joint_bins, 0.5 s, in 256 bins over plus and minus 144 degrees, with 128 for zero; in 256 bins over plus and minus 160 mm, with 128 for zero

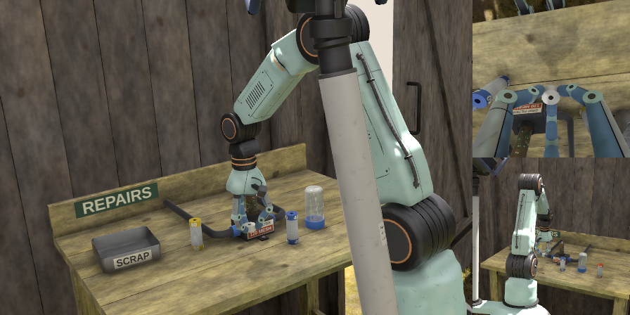R joints 6 9 113 1 48 -44, 398 -47 905, -1 -1 -100, 79 61 -1, 23, tips 0 -20 146, 17 9 146, -16 10 146. Torso joints 176. Base. Camera -421 810 1426, 67 -68 -28, -72 -69 -7

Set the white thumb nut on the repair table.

128 132 131 128 120 155 15 128 128 128 128 128 128 128 128 128 128 128 128 128
